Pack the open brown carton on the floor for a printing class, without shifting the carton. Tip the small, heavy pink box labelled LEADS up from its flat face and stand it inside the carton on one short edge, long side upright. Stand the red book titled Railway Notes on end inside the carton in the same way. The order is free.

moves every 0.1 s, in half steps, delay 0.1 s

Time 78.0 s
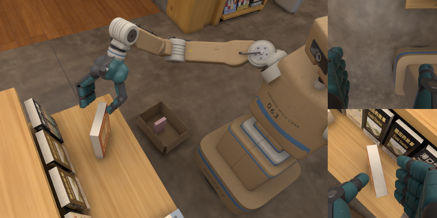C555 R460675371474581448404486526059t500456680i543541683m514541683r486541683l457541683e530670447 L629715258508600505447500585156t500597680i543407683m514407683r486407683l457407683e703674246

R500498498509476483500
R502508494511480485500
R501526486511490493500
R502542478508498499500
R500548478508502501500
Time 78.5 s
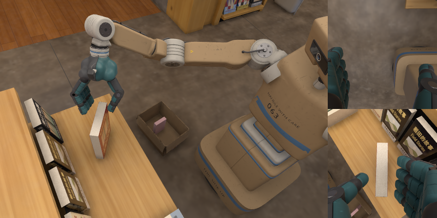C555 R460677369498588452400500505060t500455680i543541683m514541683r486541683l457541683e527661431 L629715258508600505447500585156t500597680i543407683m514407683r486407683l457407683e703674246

R500546478506502500500
R501534482504500500500
R503520488504500500500
R502504494
hold
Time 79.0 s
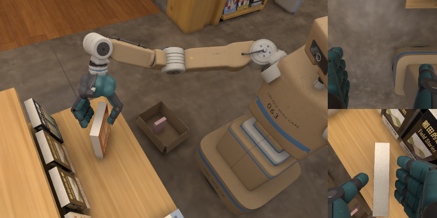C555 R459689364498590457400500505060t500455680i543541683m514541683r486541683l457541683e527665425 L629715258508600505447500585156t500597680i543407683m514407683r486407683l457407683e703674246

hold
R502498504t500503500i500498500m500498500r500498500l500498500
Rt500508500i500492500m500492500r500492500l500492500
R502498502t500512500i500488500m500488500r500488500l500488500
Rt500512500i500488500m500488500r500488500l500488500
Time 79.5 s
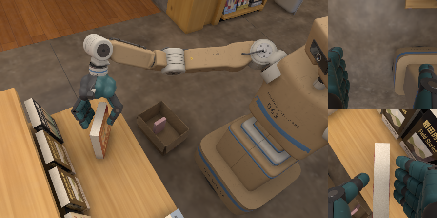C555 R459689364498590457400500505052t500459681i543537683m514537683r486537683l457537683e528666425 L629715258508600505447500585156t500597680i543407683m514407683r486407683l457407683e703674246

Rt500512500i500489500m500489500r500489500l500489500
Rt500512500i500489500m500489500r500489500l500489500
Rt500503499i500499500m500499500r500499500l500499500
Rt500508497i500498499m500498499r500498499l500498499
Rt500516494i500495498m500495498r500495498l500495498
Rt500521492i500492497m500492497r500492497l500492497
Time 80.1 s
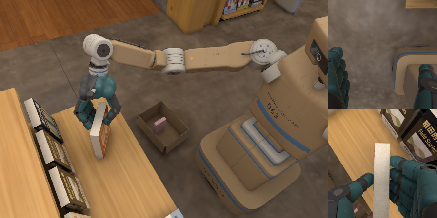C555 R459689363498590457400500505029t500470680i543525683m514525683r486525683l457525683e528666425 L629715258508600505447500585156t500597680i543407683m514407683r486407683l457407683e703674246

Rt500519493
Rt500519493i500491497m500491497r500491497l500491497
R502498502l500492498
hold
R504500502
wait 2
R502500502500500500500
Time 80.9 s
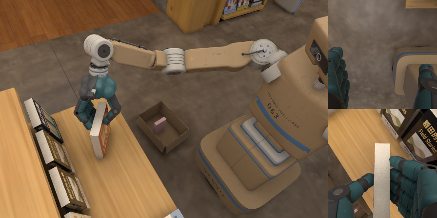C555 R459689363497590457400500505026t500472679i543524683m514524683r486524683l457524683e528666425 L629715258508600505447500585156t500597680i543407683m514407683r486407683l457407683e703674246

hold
R502498502
R506488504
R513478509
R538470525496504500500
R565466539496506500500
R582468553496506500500
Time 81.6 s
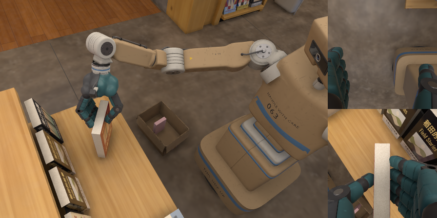C555 R463687365497590456400500507026t500472679i543524683m514524683r486524683l457524683e528668430 L629716258508600505447500585156t500597680i543407683m514407683r486407683l457407683e703674246

R590462554496506500500
R596466554498506498500
R598472552498504498500
R600484548500506498500
R603494545502508496500
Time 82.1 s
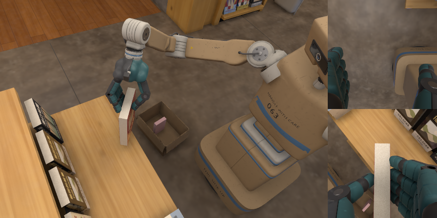C555 R487681379492589455401498514026t500472679i543524683m514524683r486524683l457524683e535671460 L629715258508600505447500585156t500597680i543407683m514407683r486407683l457407683e703674246

R599512540502510494500
R593530540502514494500
R579554537504518494500
R567570536504520496500
R549584534502520498500
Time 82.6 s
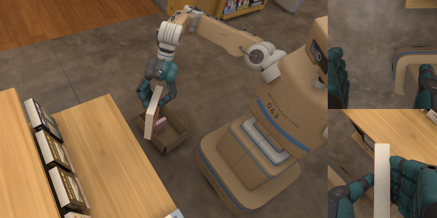C555 R513689389489591460403499526026t500472679i543524683m514524683r486524683l457524683e550654489 L629715258508600505447500585156t500597680i543407683m514407683r486407683l457407683e703675246

R537590535502518500500
R531592537500516500500
R529592541500516502500
R530590547500514502500
R532588549500514502500
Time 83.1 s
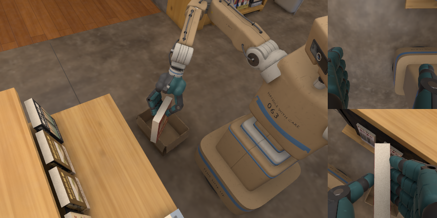C555 R524716397483591463409500542026t500472679i543524683m514524683r486524683l457524683e561635498 L629715258508600505447500585156t500597680i543407683m514407683r486407683l457407683e702675246

R536584553500514502500
R539582557498514502500
R545578562498514502500
R551574564498516500500
R553568569500518500500
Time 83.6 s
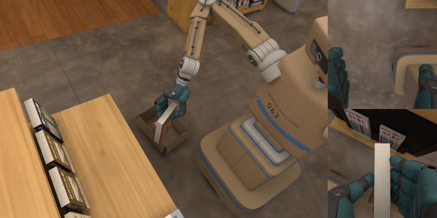C555 R534742410476590463415500553026t500472679i543524683m514524683r486524683l457524683e568643505 L629715258508600505447500585156t500597680i543407683m514407683r486407683l457407683e702675246

R554564571502520498500
R556560573502524498500
R554558573502524498500
R547562564502522498500
R538568551502518498500
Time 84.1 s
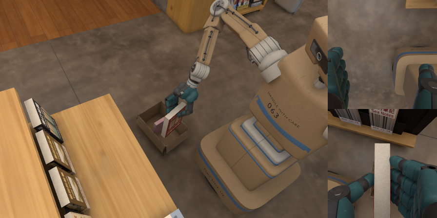C555 R548761429469590468428500570026t500472679i543524683m514524683r486524683l457524683e594662518 L629715258508600505447500585156t500597680i543407683m514407683r486407683l457407683e702675246

R526576530502512500500
R511582511500504500500t500518494
R504588498
R502590498
R504590500
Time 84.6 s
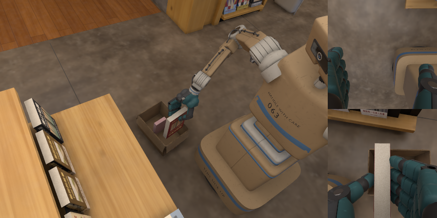C555 R552785436466590472435499576026t500472679i543524683m514524683r486524683l457524683e627695510 L629715258508600505447500585156t500597680i543407683m514407683r486407683l457407683e702676246

R504588500
R504584500
R504576502
R502556502
R502532502
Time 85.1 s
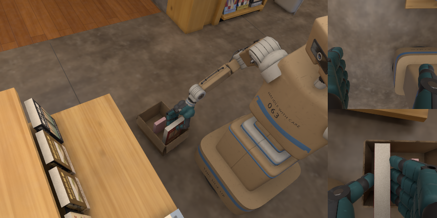C555 R552811435467590472435500576026t500472679i543524683m514524683r486524683l457524683e637714493 L629715258508600505447500585156t500597680i543407683m514407683r486407683l457407683e702675246

R500510502
hold
hold
R502494500
hold
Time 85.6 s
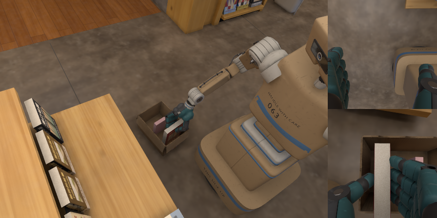C555 R552816436467590472435499576026t500472679i543524683m514524683r486524683l457524683e637716490 L629715258508600505447500585156t500597680i543407683m514407683r486407683l457407683e702675246

R502498502
R500500502
R500502500
R502494502
R500494502
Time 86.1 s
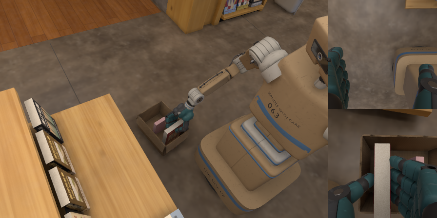C555 R553817436467590472435499576026t500472679i543524683m514524683r486524683l457524683e637717490 L630715258508600505447500585156t500597680i543407683m514407683r486407683l457407683e702676246

hold
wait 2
R502494500
R500498500t500514496i500492498m500492498r500492498l500493498
Rt500505498i500497499m500497499r500497499l500497499
R500498500t500499500i500501500m500501500r500501500l500501500
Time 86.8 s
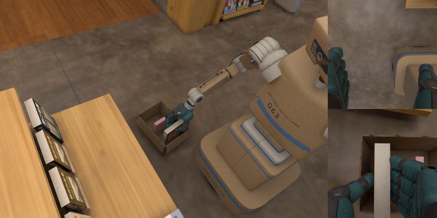C555 R552817436467590472435499576028t500471679i543525683m514525683r486525683l457525683e637717490 L629715258508600505447500585156t500597680i543407683m514407683r486407683l457407683e702676246

Rt500499500i500501500m500501500r500501500l500501500
Rt500499500i500502500m500502500r500502500l500502500
Rt500498500i500503500m500503500r500503500l500503500
Rt500495500i500506500m500506500r500506500l500506500
Rt500488500i500511500m500511500r500511500l500511500
Rt500486500
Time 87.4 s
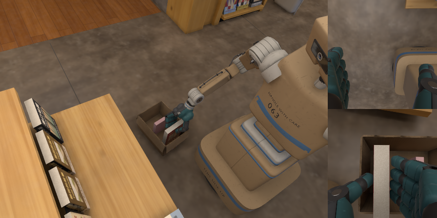C555 R552817435467590472435499576037t500467680i543530683m514530683r486530683l457530683e637717490 L629715258508600505447500585156t500597680i543407683m514407683r486407683l457407683e702676246

Rt500492500
hold
Rt500500501i500501500m500501500r500501500l500501500
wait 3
R500496500
R500494500
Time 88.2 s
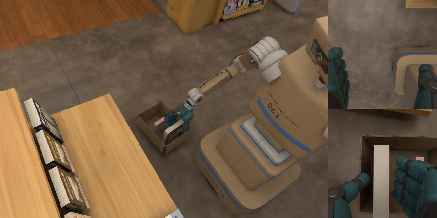C555 R552817436467590472435499576053t500459681i543538683m514538683r486538683l457538683e637717490 L629715258508600505447500585156t500597680i543407683m514407683r486407683l457407683e702676246

R500486500
R500476500
R500458500
R500438500
R500420500
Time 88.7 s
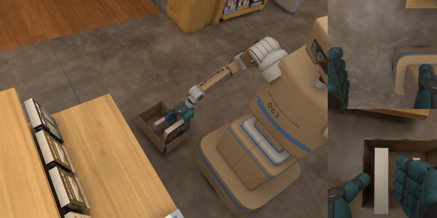C555 R552810436467590472435499576053t500459681i543538683m514538683r486538683l457538683e637714493 L629715258508600505447500585156t500597680i543407683m514407683r486407683l457407683e702676246

R498410500
R500414500
R500426500
R498446500
R498466502
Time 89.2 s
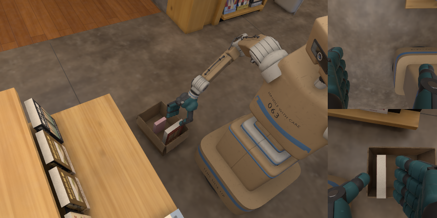C555 R552788436467590472435499576053t500459681i543538683m514538683r486538683l457538683e631700506 L629715258508600505447500585156t500597680i543407683m514407683r486407683l457407683e702676246

R500484502
R500494500
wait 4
R502498502
R502500502
hold
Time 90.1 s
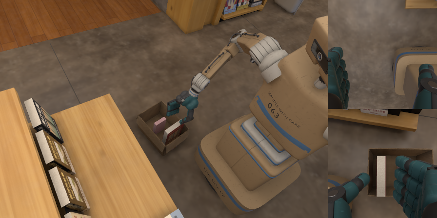C555 R552786436467590472435499576053t500459681i543538683m514538683r486538683l457538683e628696509 L629715258508600505447500585156t500597680i543407683m514407683r486407683l457407683e702676246

hold
hold
hold
hold
hold
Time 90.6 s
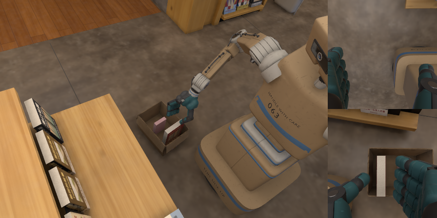C555 R552786436467590472435499576053t500459681i543538683m514538683r486538683l457538683e629696509 L629715258508600505447500585156t500597680i543407683m514407683r486407683l457407683e702676246

hold
hold
hold
hold
hold
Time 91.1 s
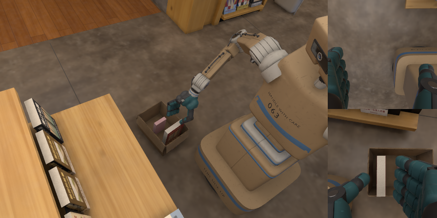C555 R552786436467590472435499576053t500459681i543538683m514538683r486538683l457538683e628696509 L629715258508600505447500585156t500597680i543407683m514407683r486407683l457407683e702676246

done
